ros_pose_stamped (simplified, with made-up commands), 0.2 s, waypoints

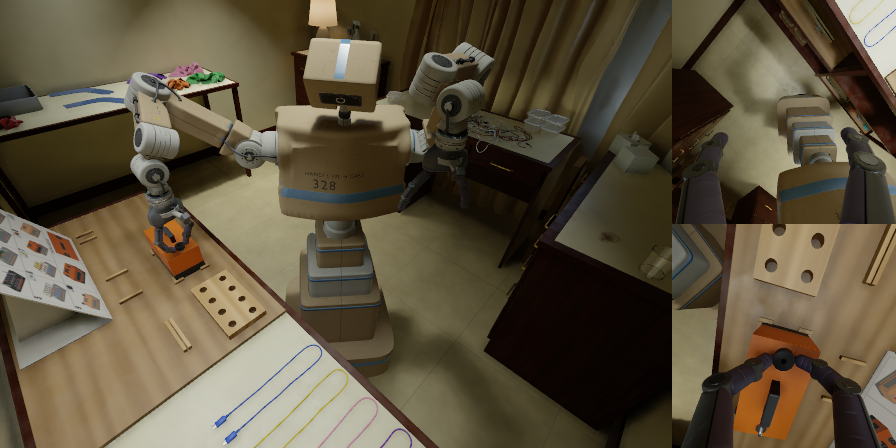R 261 -481 921, 0 0 -100, 80 -60 0, 25, tips 0 -21 146, 0 20 146. L 371 173 1113, 0 0 -100, 0 -100 0, 126, tips 0 75 146, 0 -74 147. Base. Camera 964 -116 1556, -77 8 -64, 9 100 2
right_pose: {position: {x: 0.2613, y: -0.4810, z: 0.9214}, orientation: {x: 0.895, y: 0.447, z: 0.002, w: 0.000}}
right_gripper: {position: 0.0245}
right_thumb: {thumb_x: 0.0000, thumb_y: -0.0210, thumb_z: 0.1463}
right_index: {index_x: 0.0000, index_y: 0.0202, index_z: 0.1463}
left_pose: {position: {x: 0.3706, y: 0.1729, z: 1.1135}, orientation: {x: -1.000, y: 0.000, z: 0.001, w: 0.001}}
left_gripper: {position: 0.1261}
left_thumb: {thumb_x: 0.0000, thumb_y: 0.0746, thumb_z: 0.1460}
left_index: {index_x: 0.0000, index_y: -0.0740, index_z: 0.1465}
base: {forward: 0.0000, left: 0.0000, turn_left: 0.000}

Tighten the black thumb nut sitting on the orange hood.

right_pose: {position: {x: 0.2614, y: -0.4812, z: 0.9212}, orientation: {x: 0.894, y: 0.447, z: 0.002, w: 0.000}}
right_gripper: {position: 0.0341}
right_thumb: {thumb_x: 0.0000, thumb_y: -0.0258, thumb_z: 0.1463}
right_index: {index_x: 0.0000, index_y: 0.0242, index_z: 0.1463}
left_pose: {position: {x: 0.3706, y: 0.1731, z: 1.1135}, orientation: {x: -1.000, y: 0.000, z: 0.001, w: 0.001}}
base: {forward: 0.0001, left: 0.0000, turn_left: 0.000}
